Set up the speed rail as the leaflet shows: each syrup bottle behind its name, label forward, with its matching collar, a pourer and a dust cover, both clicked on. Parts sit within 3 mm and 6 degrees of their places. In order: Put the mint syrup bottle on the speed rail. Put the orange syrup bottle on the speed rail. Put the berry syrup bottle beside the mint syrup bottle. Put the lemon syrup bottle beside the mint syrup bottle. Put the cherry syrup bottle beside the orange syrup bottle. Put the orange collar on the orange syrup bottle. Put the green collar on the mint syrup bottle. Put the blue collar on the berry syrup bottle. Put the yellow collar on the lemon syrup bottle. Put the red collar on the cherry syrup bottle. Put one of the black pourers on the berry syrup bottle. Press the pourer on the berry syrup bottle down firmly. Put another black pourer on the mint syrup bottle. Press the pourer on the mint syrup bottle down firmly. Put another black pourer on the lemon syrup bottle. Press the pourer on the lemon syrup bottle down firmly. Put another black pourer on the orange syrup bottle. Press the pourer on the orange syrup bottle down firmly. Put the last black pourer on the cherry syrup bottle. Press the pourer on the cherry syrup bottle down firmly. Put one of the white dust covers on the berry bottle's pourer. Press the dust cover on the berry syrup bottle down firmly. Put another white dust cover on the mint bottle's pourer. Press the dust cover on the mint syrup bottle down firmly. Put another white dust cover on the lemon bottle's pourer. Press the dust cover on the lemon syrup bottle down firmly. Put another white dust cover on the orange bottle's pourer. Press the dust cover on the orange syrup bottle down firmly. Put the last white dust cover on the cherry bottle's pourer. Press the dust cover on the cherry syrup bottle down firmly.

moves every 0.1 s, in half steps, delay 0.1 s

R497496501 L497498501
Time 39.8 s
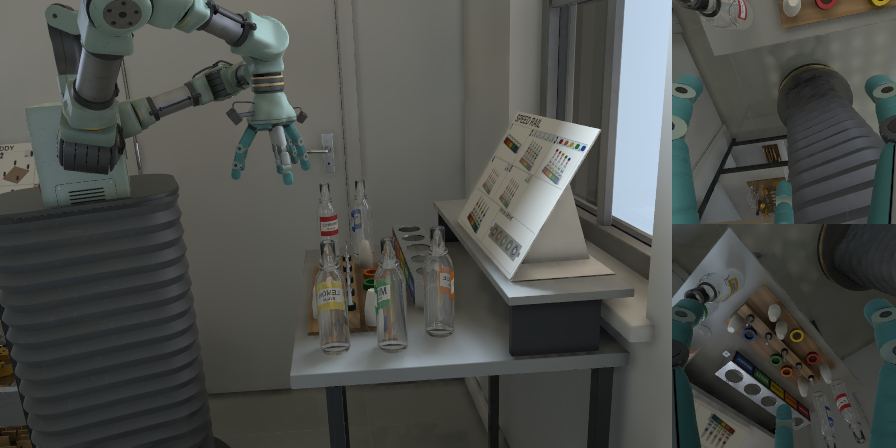C515 R473545520500600500467500594142t500418647i571541647m429541647e424466472 L461555610500600500534500406142t500582647i571459647m429459647e423503669

R497492501 L497492501
R497478501e505482504 L496478501e501482498
R496458501e505464504 L496458501e501464498
R496438501e503446505 L496438501e501444498
R496430501e503438505 L497430501e501438498
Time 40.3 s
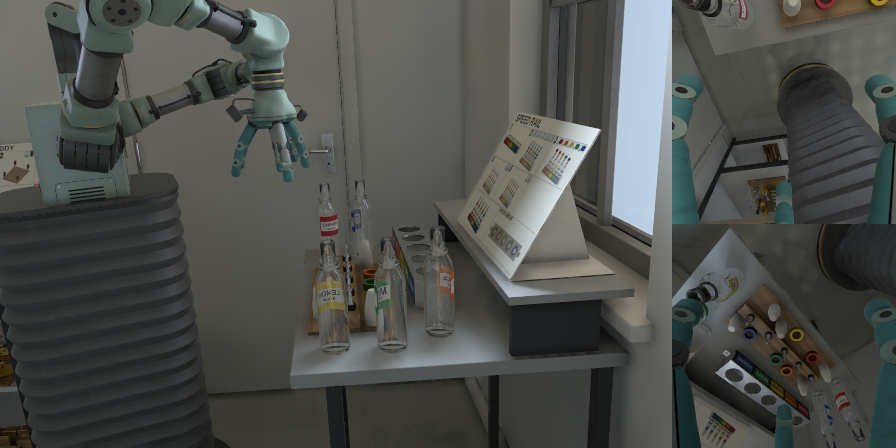C515 R473541520500600500467500594142t500418647i571541647m429541647e424462472 L461552610500600500534500406142t500582647i571459647m429459647e423498669

R496432501e504438506 L497432501e501438498
R497436501e507440504 L497436501e501440498
R497446501e509444503 L497446501e503448499
R497462501e512456502 L497464501e504462499
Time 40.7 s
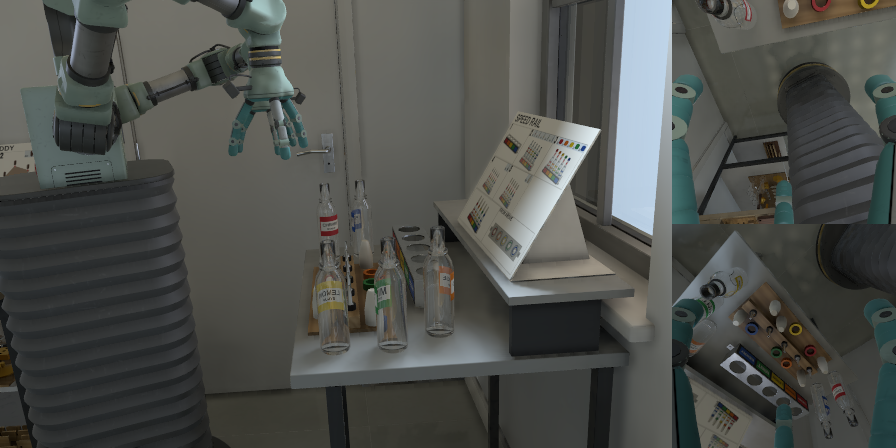C515 R473531520500600500467500594142t500418647i571541647m429541647e424452473 L461541610500600500533500406142t500582647i571459647m429459647e423488669

hold
hold
hold
hold
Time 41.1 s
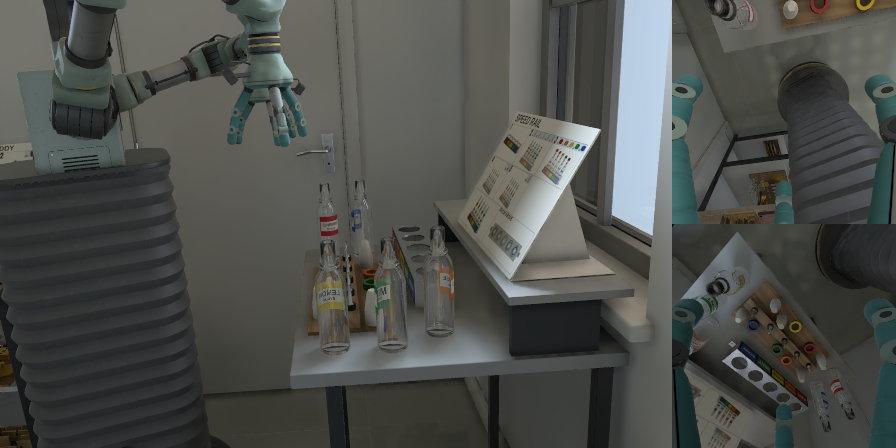C515 R473528520500600500467500594142t500418647i571541647m429541647e424449472 L461538610500600500534500406142t500582647i571459647m429459647e423486669

hold
hold
B500499499
B503496492
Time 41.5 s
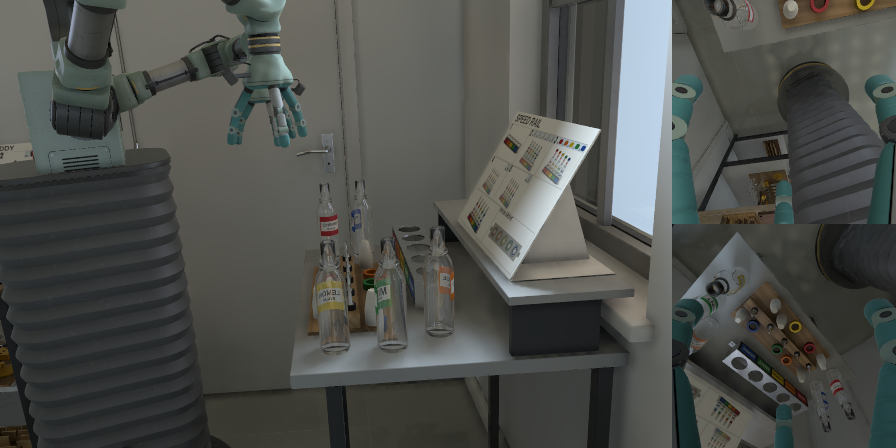C515 R473528520500600500467500594142t500418647i571541647m429541647e424449472 L461538610500600500533500406142t500582647i571459647m429459647e423486669

B506491480
B511485466
B514478454
L503498492 B518472443
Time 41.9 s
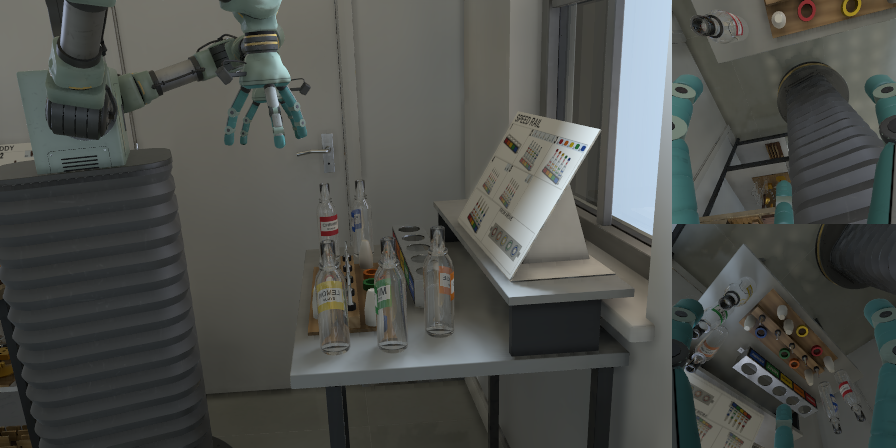C515 R473527508500600500474500597142t500418647i571541647m429541647e421449463 L468538598500600500526500403142t500582647i571459647m429459647e436486659

B520468434
B522465426
B523462421
B524460417
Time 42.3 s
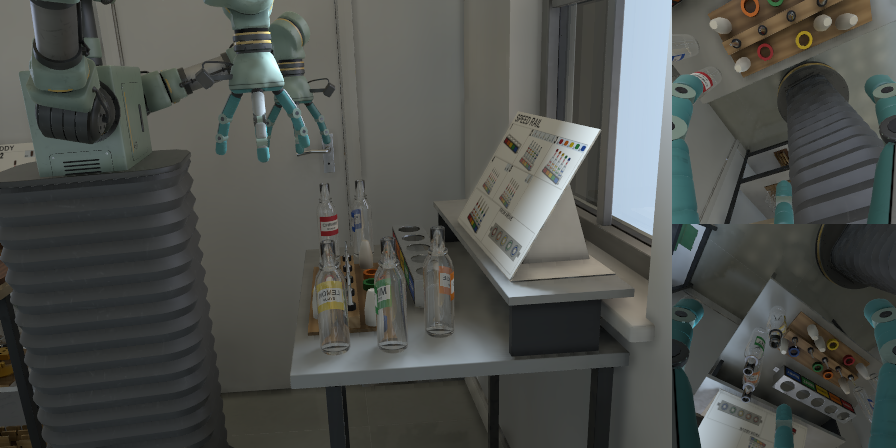C515 R470528474500600500494500600142t500418647i571541647m429541647e410449441 L484538563500600500506500400142t500582647i571459647m429459647e464486630

B524460416
B523461418
B522462422
R496496505 B521465428
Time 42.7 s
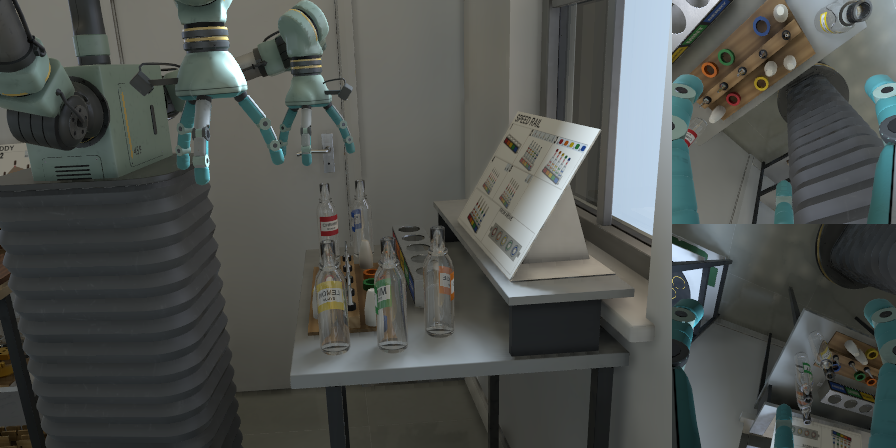C515 R458528438500600501517499599142t500418647i571541647m429541647e392449420 L492538521500600500483500401142t500582647i571459647m429459647e487486592

B519469435
B517474445
B513479456
B510486469
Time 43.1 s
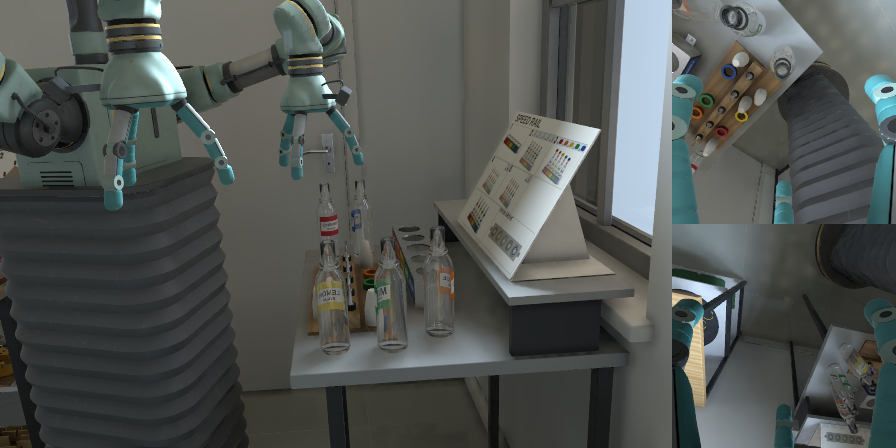C515 R445528414500600501532499595142t500418647i571541647m429541647e377449407 L491538491500600501468500405142t500582647i571459647m429459647e499486562

B505492482
hold
hold
hold
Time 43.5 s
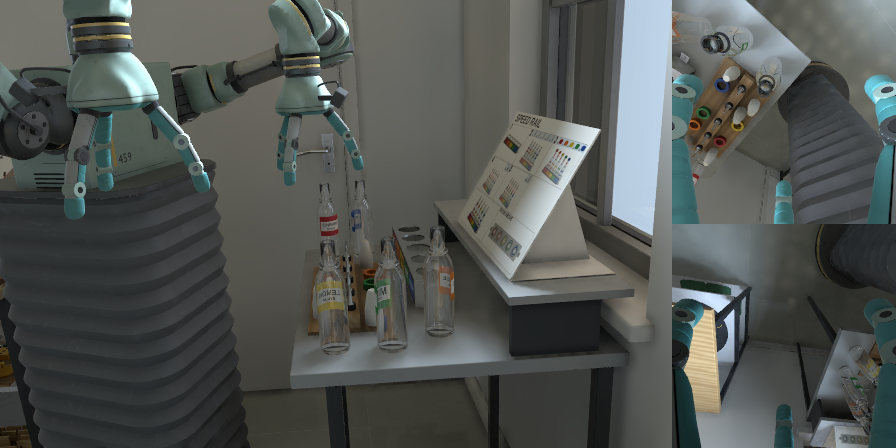C515 R442528411500600500535500594142t500418647i571541647m429541647e374449405 L491538486500600500465500406142t500582647i571459647m429459647e500486556

hold
hold
hold
hold
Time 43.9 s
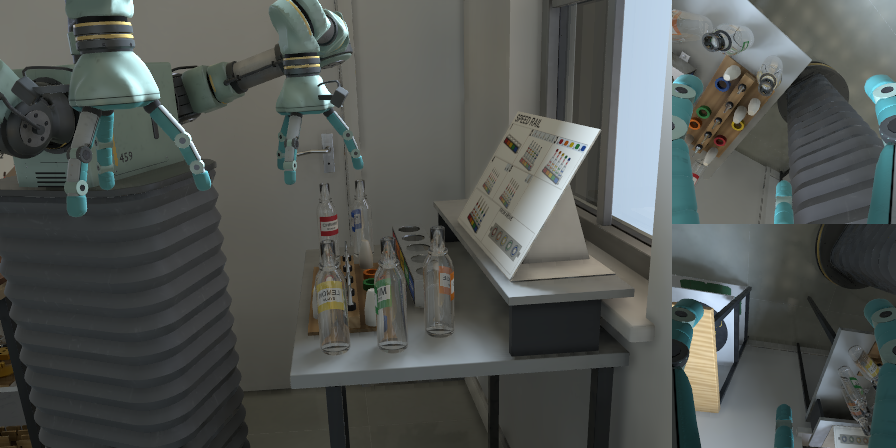C515 R442528410500600500535500594142t500418647i571541647m429541647e374449405 L491538486500600500465500406142t500582647i571459647m429459647e500486556

hold
hold
R498496506 L500486506
L504480506t500496500i496502500m504502500
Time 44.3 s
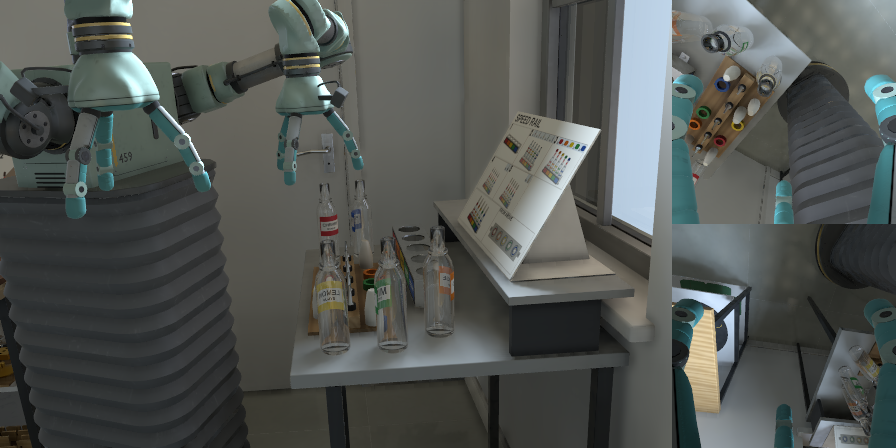C515 R442528411500600500535500594142t500418647i571541647m429541647e374449405 L491538486500600500465500406142t500582647i571459647m429459647e500486556

L519488506t500488500i489506500m511506500
L539508509t500488500i490506500m510506500
L563538514t500490500i491506500m509506500
L582562521t500494500i491506500m509506500
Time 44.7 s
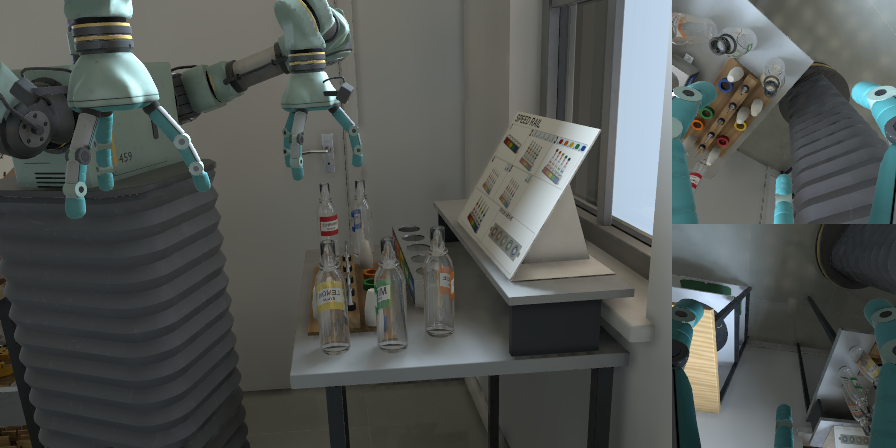C515 R442528410500600500535500594142t500418647i571541647m429541647e374449405 L495538487500600500465500407121t500569647i560466647m440466647e500485557

L595580525t500495500i490505500m510505500
L601592525t500495500i490505500m510505500
L599594525t500494500i490505500m510505500
L592592522t500492500i490506500m510506500
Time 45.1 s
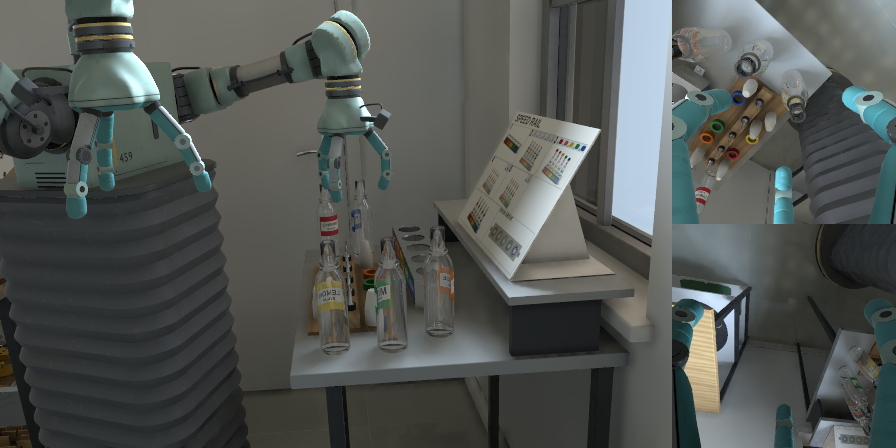C515 R442528411500600500535500594142t500418647i571541647m429541647e374449405 L511552490499600500465500406099t500562647i548472647m452472647e503494560

L576582519t500492500i490506500m510506500
L558572515t500491500i490506500m510506500
L536560512t500492500i490506500m510506500
L518548508t500492500i489506500m511506500
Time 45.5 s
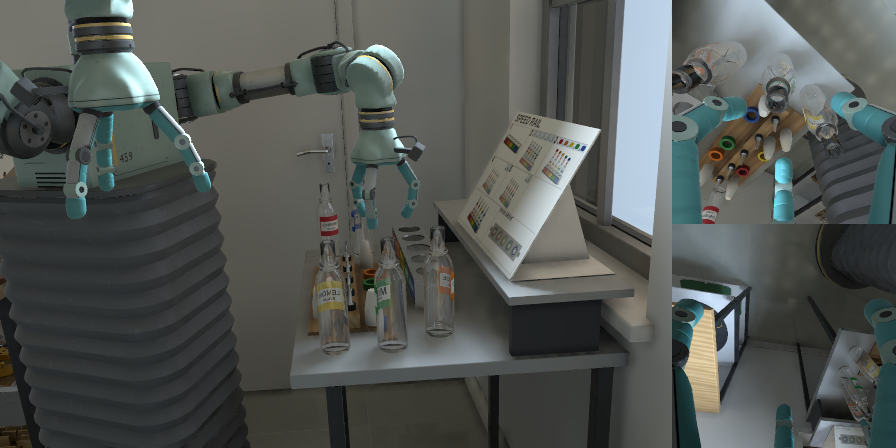C515 R442528410500600500535500594142t500418647i571541647m429541647e374449405 L522564493500600500465500406073t500551647i536479647m464479647e504501561

L506530506t500489500i495503500m505503500
Lt500488500i496503500m504503500
Lt500488500
Lt500495499i491505498m509505498
